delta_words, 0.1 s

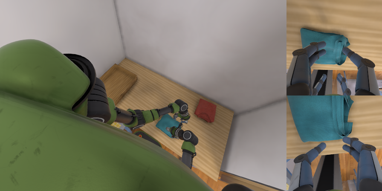R 243 884 92, 4 100 5, 81 0 -59, 42, tips 0 -30 145, 12 29 147, -12 29 146. L 323 884 204, -2 100 -5, 80 -1 -59, 42, tips 0 30 145, 12 -29 146, -12 -29 146. Base. Camera 991, 0 89 45, 100 0 0

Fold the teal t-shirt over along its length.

R down 1 open 9t500494500i500506500m500506500 L right 1 down 1 near 1 open 10t500506500i500494500m500494500 B500500500
